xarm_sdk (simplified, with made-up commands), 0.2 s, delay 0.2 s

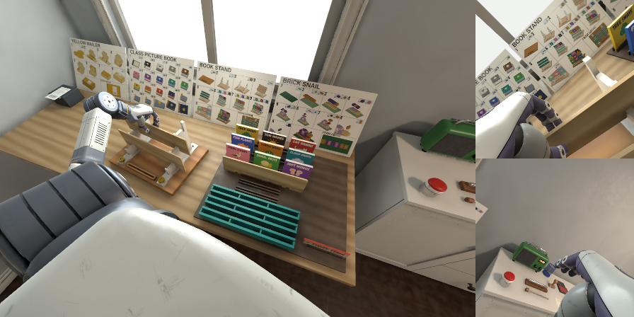R 501 -405 377, 53 0 -85, 85 0 53, 96, tips 15 -12 123, 21 106 124, 4 106 125, -13 107 122, -28 104 102. L 380 698 180, 7 2 -100, -99 -12 -8, 22, tips 15 -28 125, 23 -65 125, 6 -65 125, -10 -40 66, -22 -39 59. Base. Head 37 52. Camera 110 44 751, 49 36 -79, 60 -80 0
right.set_servo_cartesian([501.3, -405.1, 377.5, 148.0, 0.2, 90.0])
right.set_gripper_position(850)
right.move_thumb(15.0, -12.1, 123.0)
right.move_index(21.1, 105.7, 124.2)
right.move_middle(4.0, 106.4, 125.3)
right.move_ring(-12.5, 106.8, 121.6)
right.move_little(-28.1, 104.4, 102.2)
left.set_servo_cartesian([379.9, 697.5, 180.1, -175.7, 0.5, -82.8])
left.set_gripper_position(199)
left.move_thumb(15.1, -27.9, 124.8)
left.move_index(23.5, -65.3, 125.1)
left.move_middle(6.4, -65.3, 125.5)
left.move_ring(-10.0, -40.1, 65.8)
left.move_little(-21.7, -39.4, 59.2)
base.move(0.0, 0.0, 0.0)
head.move(36.5, 52.4)

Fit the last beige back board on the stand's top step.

right.set_servo_cartesian([501.4, -404.9, 377.2, 148.0, 0.3, 90.1])
right.move_thumb(14.9, -12.0, 123.1)
right.move_index(21.1, 105.6, 124.2)
right.move_middle(3.9, 106.3, 125.3)
right.move_ring(-12.6, 106.7, 121.6)
left.set_servo_cartesian([381.0, 690.8, 219.9, -175.7, 0.5, -82.8])
left.set_gripper_position(201)
left.move_thumb(15.2, -27.9, 124.8)
left.move_index(23.5, -64.7, 125.1)
left.move_middle(6.5, -66.0, 124.8)
left.move_ring(-10.1, -40.0, 65.6)
left.move_little(-21.5, -39.9, 58.4)
base.move(0.0, 0.2, 0.0)
